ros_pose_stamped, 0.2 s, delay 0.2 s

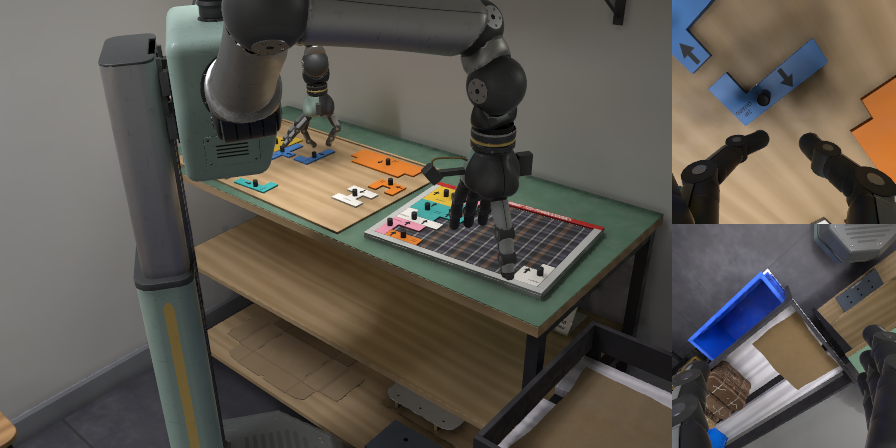R 382 -499 340, 0 0 -100, 0 100 0, 126, tips 0 -75 145, 23 74 147, 0 74 147, -23 74 147. L 324 601 73, 1 -1 -100, 99 -16 1, 25, tips 0 22 145, 23 -102 129, 0 -21 147, -23 -103 129. Base. Camera 13 -1349 873, 15 86 -48, 98 -20 -5
right_pose: {position: {x: 0.3818, y: -0.4987, z: 0.3397}, orientation: {x: 0.000, y: -1.000, z: -0.001, w: 0.001}}
right_gripper: {position: 0.1261}
right_thumb: {thumb_x: 0.0000, thumb_y: -0.0753, thumb_z: 0.1451}
right_index: {index_x: 0.0230, index_y: 0.0737, index_z: 0.1467}
right_middle: {middle_x: 0.0000, middle_y: 0.0737, middle_z: 0.1467}
right_ring: {ring_x: -0.0230, ring_y: 0.0737, ring_z: 0.1467}
left_pose: {position: {x: 0.3244, y: 0.6013, z: 0.0730}, orientation: {x: 0.761, y: 0.648, z: 0.001, w: 0.005}}
left_gripper: {position: 0.0251}
left_thumb: {thumb_x: 0.0000, thumb_y: 0.0223, thumb_z: 0.1445}
left_index: {index_x: 0.0230, index_y: -0.1025, index_z: 0.1292}
left_middle: {middle_x: 0.0000, middle_y: -0.0205, middle_z: 0.1466}
left_ring: {ring_x: -0.0230, ring_y: -0.1026, ring_z: 0.1292}
base: {forward: 0.0000, left: 0.0000, turn_left: 0.000}

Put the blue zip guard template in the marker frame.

right_pose: {position: {x: 0.3825, y: -0.4988, z: 0.3394}, orientation: {x: 0.000, y: -1.000, z: 0.000, w: 0.001}}
right_index: {index_x: 0.0230, index_y: 0.0736, index_z: 0.1468}
right_middle: {middle_x: 0.0000, middle_y: 0.0736, middle_z: 0.1468}
right_ring: {ring_x: -0.0230, ring_y: 0.0736, ring_z: 0.1468}
left_pose: {position: {x: 0.3090, y: 0.6269, z: 0.0621}, orientation: {x: 0.744, y: 0.668, z: 0.002, w: 0.000}}
left_gripper: {position: 0.0258}
left_thumb: {thumb_x: 0.0000, thumb_y: 0.0232, thumb_z: 0.1444}
left_index: {index_x: 0.0230, index_y: -0.1019, index_z: 0.1294}
left_middle: {middle_x: 0.0000, middle_y: -0.0212, middle_z: 0.1465}
left_ring: {ring_x: -0.0230, ring_y: -0.1027, ring_z: 0.1295}
base: {forward: -0.0001, left: 0.0001, turn_left: 0.000}
